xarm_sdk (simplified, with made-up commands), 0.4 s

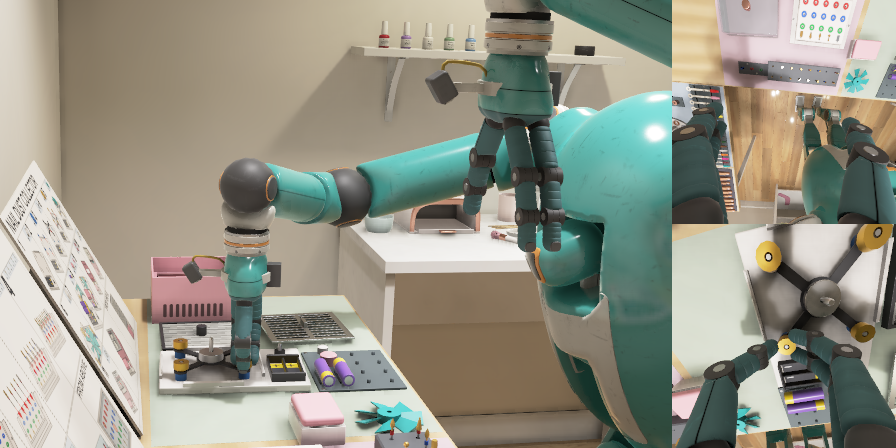R 555 -100 42, 0 0 -100, -21 -98 0, 11, tips 0 -14 144, 12 13 146, -12 14 146. L 384 302 318, 0 0 -100, 0 -100 0, 126, tips 0 75 145, 12 -74 147, -12 -74 147. Base. Camera 746 1070 481, -25 -95 -21, -97 25 4
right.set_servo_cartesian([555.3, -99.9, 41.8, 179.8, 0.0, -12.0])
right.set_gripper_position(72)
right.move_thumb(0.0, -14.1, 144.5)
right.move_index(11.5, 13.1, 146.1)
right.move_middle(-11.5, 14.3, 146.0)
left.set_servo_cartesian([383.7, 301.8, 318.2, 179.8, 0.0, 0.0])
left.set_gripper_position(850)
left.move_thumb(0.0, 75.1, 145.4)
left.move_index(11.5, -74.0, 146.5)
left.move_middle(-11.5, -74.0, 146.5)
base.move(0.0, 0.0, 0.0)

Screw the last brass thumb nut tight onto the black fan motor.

right.set_servo_cartesian([553.9, -99.5, 45.6, 179.8, 0.0, 1.2])
right.set_gripper_position(108)
right.move_thumb(0.0, -16.1, 144.5)
right.move_index(11.5, 15.1, 146.1)
right.move_middle(-11.5, 16.3, 146.0)
left.set_servo_cartesian([383.3, 302.0, 318.3, 179.8, 0.0, 0.0])
base.move(0.0, -0.1, 0.0)
